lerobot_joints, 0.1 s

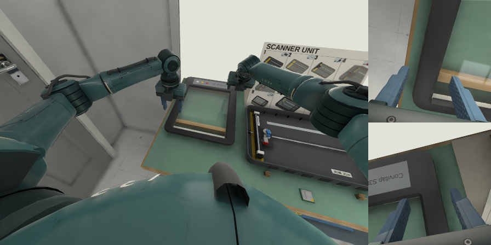R joints 83 6 -98 39 -112 52 -135, 732 -98 76, 57 -1 -82, -3 -100 0, 60. L joints 69 33 -71 86 72 -96 47, 515 172 74, -1 0 -100, -2 -100 0, 60. Torso joints 372. Base. Head 14 50. Camera 104 18 495, 62 15 -77, 24 -97 0
{"right_j1.pos": 82.8, "right_j2.pos": 5.6, "right_j3.pos": -98.4, "right_j4.pos": 38.6, "right_j5.pos": -111.6, "right_j6.pos": 51.8, "right_j7.pos": -134.7, "right_grip.pos": 55, "left_j1.pos": 69.2, "left_j2.pos": 33.4, "left_j3.pos": -70.7, "left_j4.pos": 85.7, "left_j5.pos": 72.5, "left_j6.pos": -96.1, "left_j7.pos": 47.3, "left_grip.pos": 55, "t1.pos": 371.7, "forward.pos": 0.0, "left.pos": 0.0, "turn_left.pos": 0.0, "pan.pos": 13.9, "tilt.pos": 50.0}

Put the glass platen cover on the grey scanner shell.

{"right_j1.pos": 82.4, "right_j2.pos": 5.4, "right_j3.pos": -98.5, "right_j4.pos": 38.2, "right_j5.pos": -111.6, "right_j6.pos": 51.5, "right_j7.pos": -134.8, "right_grip.pos": 55, "left_j1.pos": 68.9, "left_j2.pos": 33.4, "left_j3.pos": -70.8, "left_j4.pos": 85.6, "left_j5.pos": 72.2, "left_j6.pos": -95.7, "left_j7.pos": 47.2, "left_grip.pos": 55, "t1.pos": 371.6, "forward.pos": 0.0, "left.pos": -0.1, "turn_left.pos": 0.0, "pan.pos": 13.9, "tilt.pos": 49.9}
